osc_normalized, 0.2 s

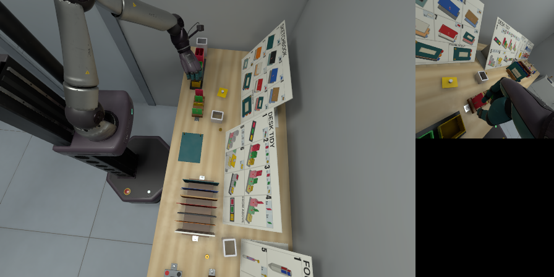R 432 287 130, 5 -1 -100, 52 -85 4, 6, tips 15 32 125, 15 62 125, 7 44 74, -10 40 66, -22 40 59. Base. Camera 481 -316 881, 1 36 -93, 100 1 1

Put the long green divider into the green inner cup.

[-0.004, -0.182, -0.013, 0.009, 0.013, -0.216, 0.89, 0.000, 0.000, 0.000, 0.000, 0.000, 0.000, 0.000, 0.000, 0.000, 0.000, 0.000, 0.000, 0.000, 0.000, 0.000, 0.000, 0.000, 0.000]
